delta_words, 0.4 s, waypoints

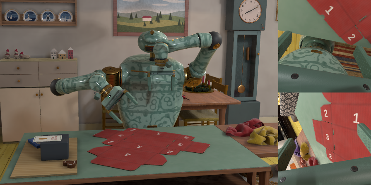R -51 380 1583, 69 61 -39, -60 78 16, 110. L 114 308 1811, 0 100 -1, -99 0 -16, 110. Base. Camera 545, 0 18 98, 100 -1 0

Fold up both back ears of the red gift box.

R left 42 down 28 away 49 tipaway 18 cw 1 tipleft 21 L right 0 B500500500
